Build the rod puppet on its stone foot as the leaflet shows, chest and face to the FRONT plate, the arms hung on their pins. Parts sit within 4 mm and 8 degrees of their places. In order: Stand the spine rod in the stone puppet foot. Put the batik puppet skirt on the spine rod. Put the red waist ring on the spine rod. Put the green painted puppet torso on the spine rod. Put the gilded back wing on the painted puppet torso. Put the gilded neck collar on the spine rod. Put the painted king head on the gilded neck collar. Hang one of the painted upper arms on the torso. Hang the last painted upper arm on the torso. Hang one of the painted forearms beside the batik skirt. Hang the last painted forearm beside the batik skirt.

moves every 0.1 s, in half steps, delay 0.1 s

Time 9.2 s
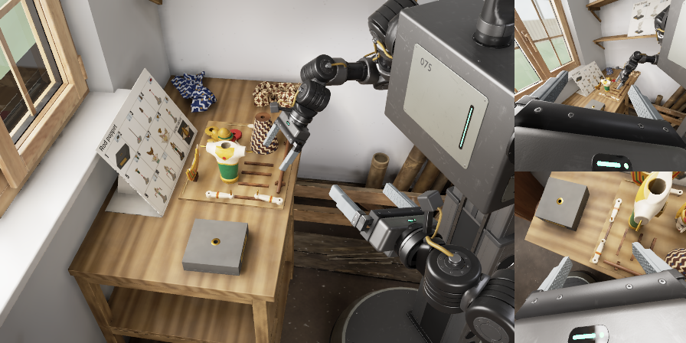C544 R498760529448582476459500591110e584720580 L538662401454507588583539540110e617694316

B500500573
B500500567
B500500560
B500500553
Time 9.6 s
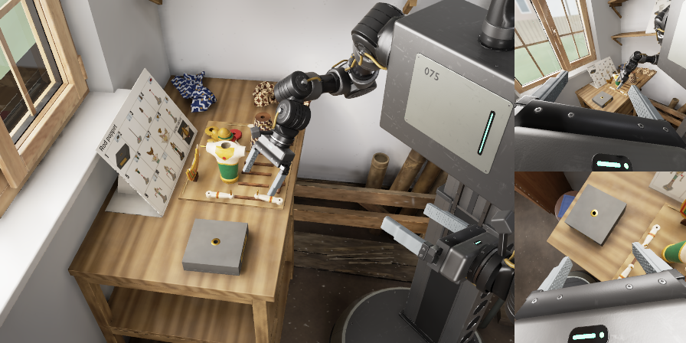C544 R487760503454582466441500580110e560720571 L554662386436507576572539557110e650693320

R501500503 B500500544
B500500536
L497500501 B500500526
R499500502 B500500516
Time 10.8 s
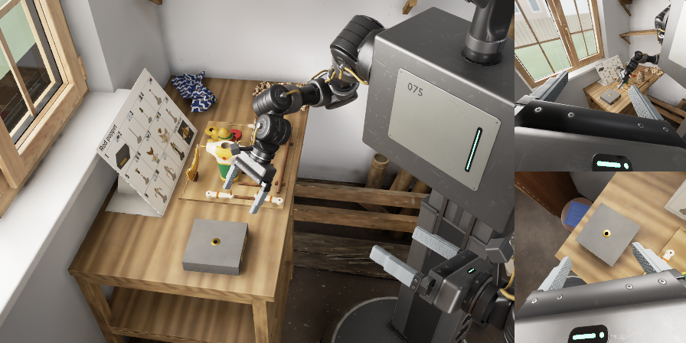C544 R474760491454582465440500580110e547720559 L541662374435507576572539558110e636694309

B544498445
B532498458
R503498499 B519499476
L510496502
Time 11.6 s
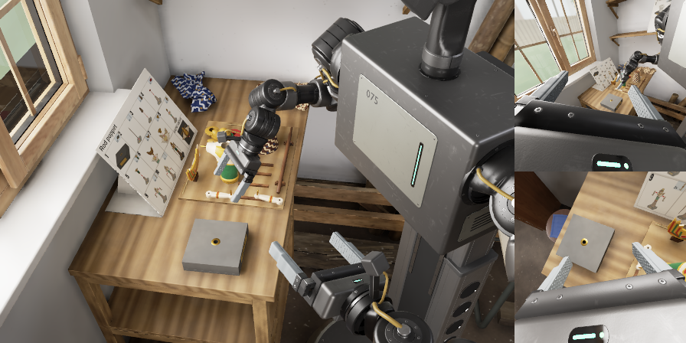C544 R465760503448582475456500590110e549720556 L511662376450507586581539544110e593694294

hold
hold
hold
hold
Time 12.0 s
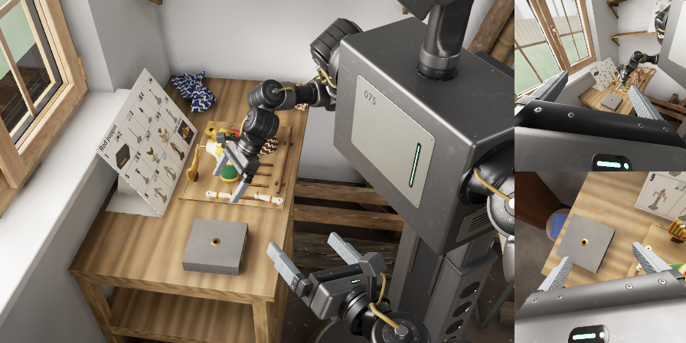C544 R465760502449582474455500589110e549720556 L510662375450507586581539544110e593694294

hold
hold
R509504503497506497460
R524510509494516493460
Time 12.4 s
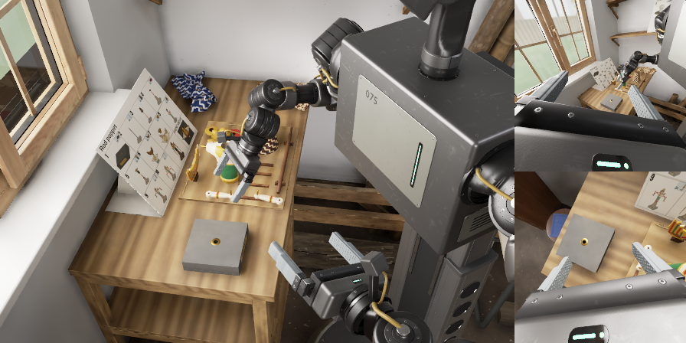C544 R465760503449582474455500589110e549720556 L510662376450507586581539544110e593694294

R549518518488532485460
R570528524484546479460
R589536531480560473460
R602542536478568468467
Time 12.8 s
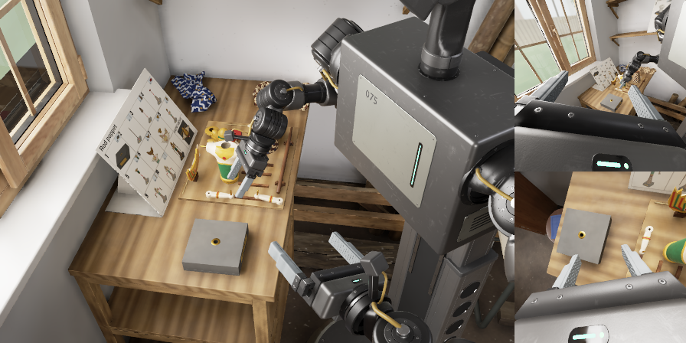C544 R473764506452585478474510596067e557718556 L510662376450507586581539544110e593694294

R606542537475572465500
R602544542475572465500
R589542554474574467500e564460500
R572540570474574467500e542458513
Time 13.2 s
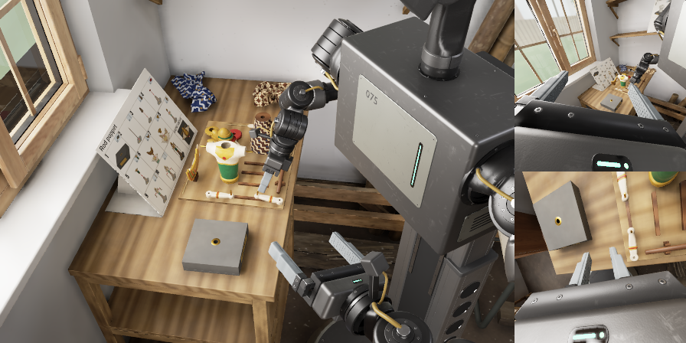C544 R493772513463591484525526593034e574712555 L511662376450507586581539544110e593694294

R549538586475574465500e511458534
R531536599475572465500e484456548
R518534607475572465500e472462547
R515532610475572465500e468470541
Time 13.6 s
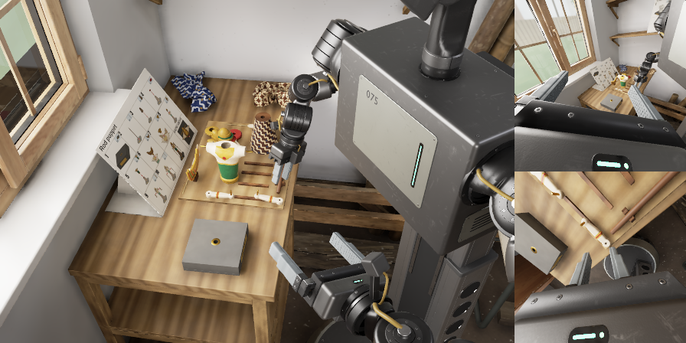C544 R504780529477596482572529563034e578704560 L511662375450507586581539544110e593694294

R514532612475574465500
R515530608476572466500
R512526599480566469500
R510522583482556474500
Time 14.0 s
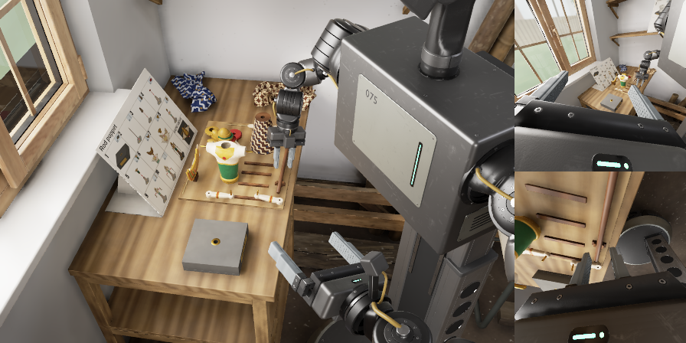C544 R507786551489596474598515515034e571699567 L510662376450507586581539544110e593693294

R506518560485540482500
R503512537492526488500
R504504518496512492500
R502500507
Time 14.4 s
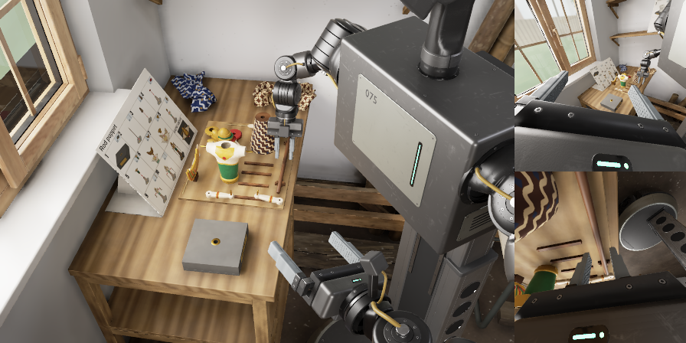C544 R508790564493594466599501484034e564698571 L510662376450507586581539544110e593693294

hold
hold
hold
R500508496
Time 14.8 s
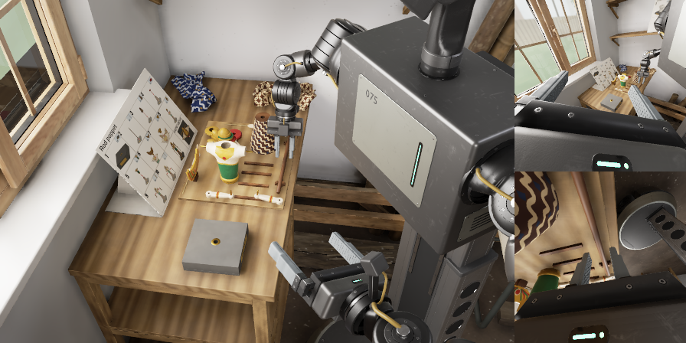C544 R508790565494594466598499482034e563698571 L510662376450507586581539544110e593693294

R498518493
R499534487501500503500
R497542484
R497540484
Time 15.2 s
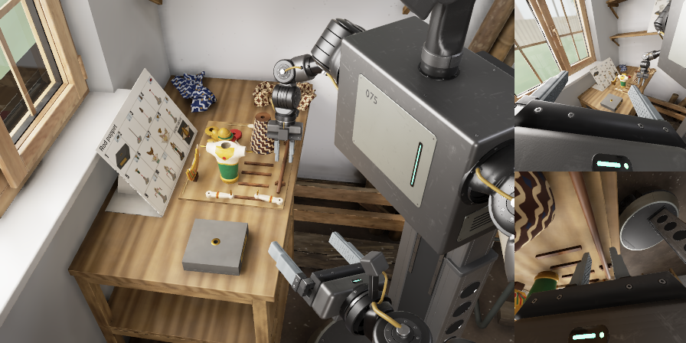C544 R508794563494594466598500482034e563700570 L510662376450507586581539544110e593693294

R497526490
R500514496
hold
hold
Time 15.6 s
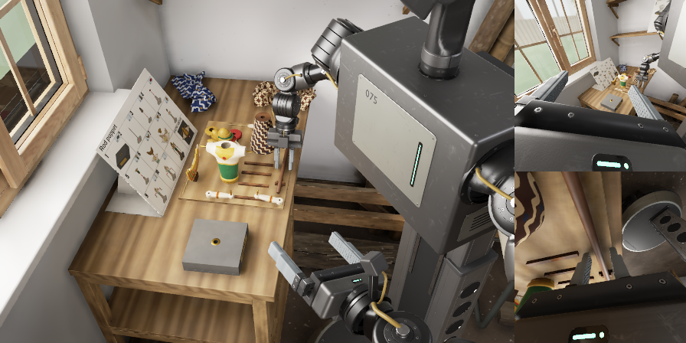C544 R508799561493594466598501482034e562704568 L510662376450507586581539544110e593693294

R500500500500500500466
hold
hold
hold
hold
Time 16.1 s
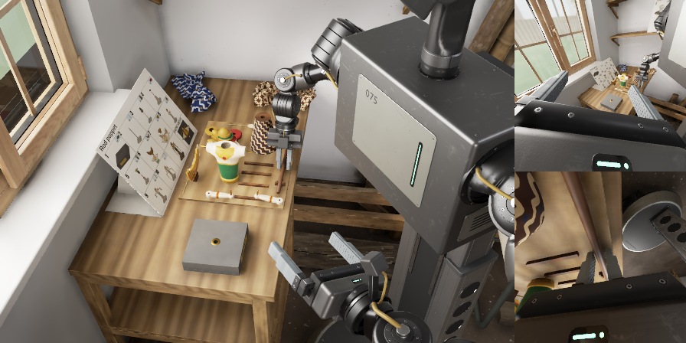C544 R508799561493594466598501482013e562704568 L510662376450507586581539544110e593693294

hold
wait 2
R500490500
R500478500
R500456500501498503500e519484507
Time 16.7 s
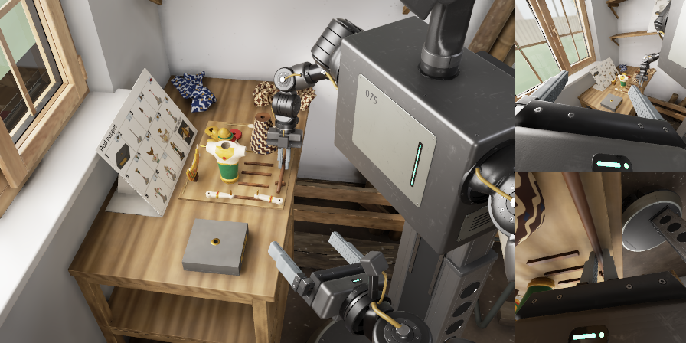C544 R508798561493594466598501482011e562704568 L510662376450507586581539544110e593693294

R498436499502494507500e529474509
R499412502507482515500e548460509
R496396500512470526500
R494384500519456541500
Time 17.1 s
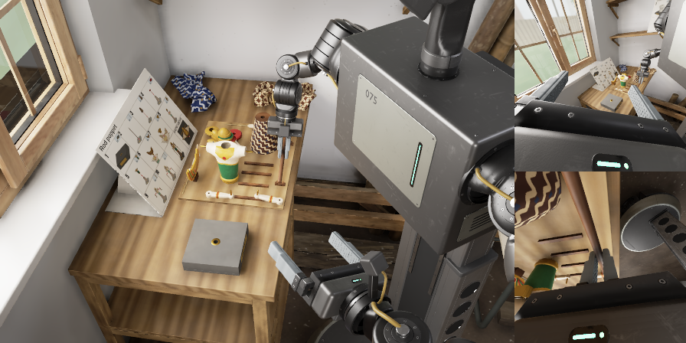C544 R507785562489595469599508490011e567698570 L510662376450507586581539544110e593694294

R487384495522448551500
R476398478524442556500e581488460
R463418456524440556500e566524443
R445448430526440557500
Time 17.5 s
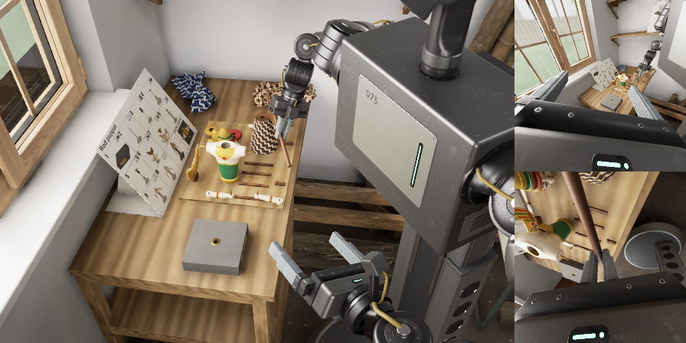C544 R504763559468591476588538528011e583689567 L511662376450507586581539544110e593694294

R432470408526440557500
R423482392525440558500
R424486389525440558500
R425486387526440557500e489584426
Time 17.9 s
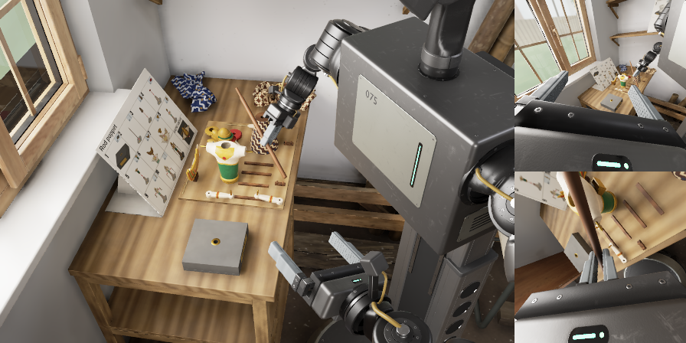C544 R491757541445579473550557565011e590700555 L510662376450507586581539544110e593694294

R425486385526440557500
R425486385526440557500
R427488386524440556500e459560455
R429486386524442556500e448554468
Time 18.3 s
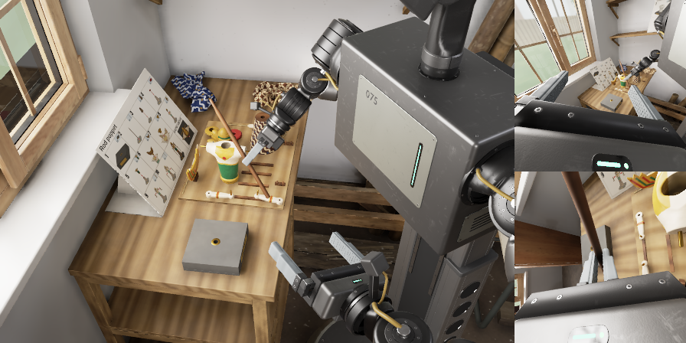C544 R477754518432561460496552585011e586716542 L510662375450507586581539544110e593694294

R432486385524442556500
R434488386526440557500
R436490386525442554500
R443500400522448549500
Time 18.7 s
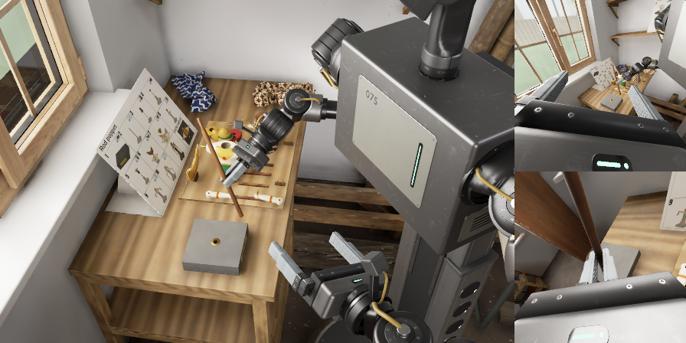C544 R464752496432543440446526580011e574726536 L511662376450507586581539544110e593694294

R454512417519456541500
R470530442513468528500
R485542467509482516500e466516483
R494540487
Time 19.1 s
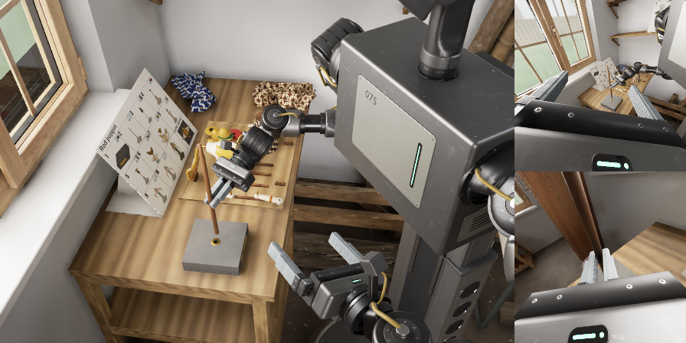C544 R455755480440534427423502564011e559732534 L510662376450507586581539544110e593694294

R500528496
R500514500
hold
hold
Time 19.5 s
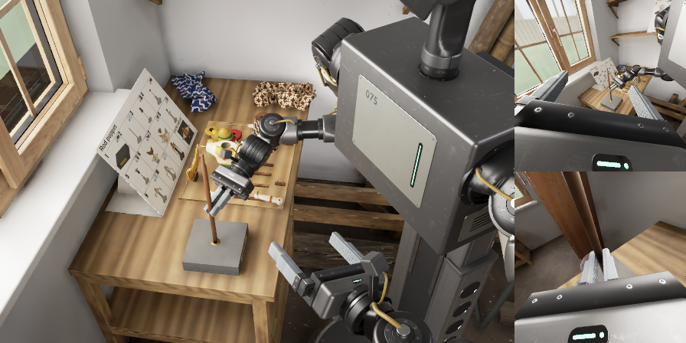C544 R455760479441534427422500563011e557734532 L510662376450507586581539544110e593694294

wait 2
R499502502500498500500
R499506502
R499510502
R500518500
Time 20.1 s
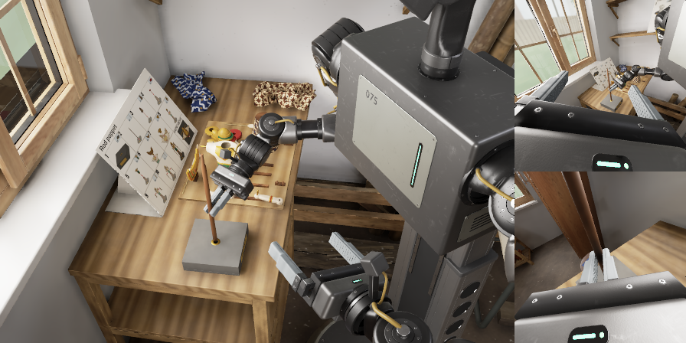C544 R455761480441534426422500562011e557734532 L510662376450507586581539544110e593694294

R500522500
R500526500499500497500
R500526500
R500528500
